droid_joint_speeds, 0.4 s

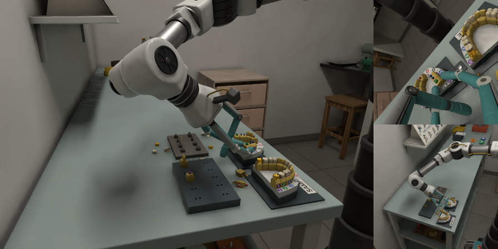R joints 81 6 -111 57 -62 109 -147, 385 -5 54, -71 -26 -65, 62 20 -76, 46, tips 0 53 154, 15 8 200, -15 8 200. Torso joints 401. Base. Camera 606 518 311, -15 -92 -36, -99 16 -1

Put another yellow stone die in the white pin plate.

[0.09, 0.01, 0.02, 0.08, 0.01, 0.01, 0.18, 0.74, 0.000, 0.000, 0.000, 0.000, 0.000, 0.000, 0.000, 0.000, 0.000, 0.000, 0.000, 0.000, 0.000]
